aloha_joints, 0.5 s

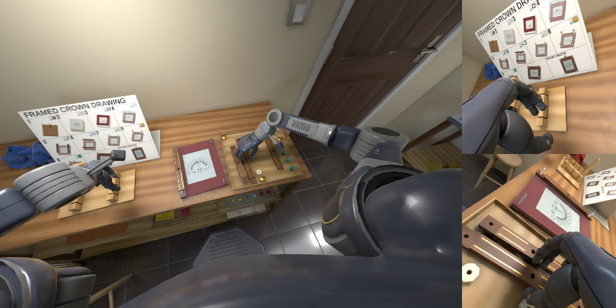R joints 51 69 -105 74 112 -59 -82, 465 -176 833, 0 1 -100, -4 100 1, 37, tips 15 21 124, 24 73 125, 6 73 125, -10 41 66, -21 39 60. L joints 83 94 -102 135 47 -76 91, 372 310 1001, 0 0 -100, -87 -50 0, 35, tips 15 -22 124, 24 -71 125, 7 -72 125, -10 -40 66, -21 -39 60. Torso joints 620. Base. Head -13 57. Camera 101 -15 1468, 52 -12 -84, -22 -97 0
[1.445, 1.649, -1.784, 2.348, 0.813, -1.321, 1.584, 0.36, 0.015, -0.022, 0.124, 0.024, -0.071, 0.125, 0.007, -0.072, 0.125, -0.010, -0.040, 0.066, -0.021, -0.039, 0.060, 0.897, 1.199, -1.837, 1.285, 1.961, -1.023, -1.425, 0.38, 0.015, 0.021, 0.124, 0.024, 0.073, 0.125, 0.006, 0.073, 0.125, -0.010, 0.041, 0.066, -0.021, 0.039, 0.060, 0.620, 0.000, 0.000, 0.000, -0.227, 1.000]

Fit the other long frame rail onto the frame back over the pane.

[1.444, 1.650, -1.782, 2.346, 0.816, -1.321, 1.583, 0.36, 0.015, -0.022, 0.124, 0.024, -0.071, 0.125, 0.007, -0.072, 0.125, -0.010, -0.040, 0.066, -0.021, -0.040, 0.059, 0.881, 1.182, -1.858, 1.248, 1.973, -1.002, -1.458, 0.34, 0.015, 0.026, 0.124, 0.024, 0.068, 0.125, 0.006, 0.074, 0.125, -0.010, 0.041, 0.066, -0.021, 0.039, 0.060, 0.620, 0.000, 0.000, 0.000, -0.225, 0.999]
